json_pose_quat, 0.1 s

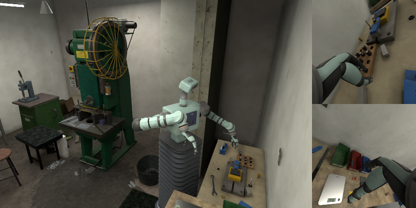R 430 -316 1375, 1 0 -100, 100 0 1, 81, tips 13 -10 103, 18 89 104, 3 90 105. L 201 518 952, 1 -1 -100, -99 13 -1, 11, tips 13 -22 105, 13 -56 105, 5 -37 62. Base. Camera 1184 -1066 2083, -78 51 -37, 55 83 0
{"right": {"position": [0.430, -0.316, 1.375], "rotation": [0.002, 0.708, 0.706, 0.003], "gripper": 0.081, "thumb": [0.013, -0.010, 0.103], "index": [0.018, 0.089, 0.104], "middle": [0.003, 0.090, 0.105]}, "left": {"position": [0.201, 0.518, 0.952], "rotation": [0.000, 0.658, -0.753, 0.005], "gripper": 0.011, "thumb": [0.013, -0.022, 0.105], "index": [0.013, -0.056, 0.105], "middle": [0.005, -0.037, 0.062]}, "base": [0.000, 0.000, 0.000]}

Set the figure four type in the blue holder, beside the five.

{"right": {"position": [0.431, -0.316, 1.374]}, "left": {"position": [0.258, 0.524, 0.954], "rotation": [0.001, 0.520, -0.854, 0.005], "gripper": 0.012, "thumb": [0.013, -0.022, 0.104]}}
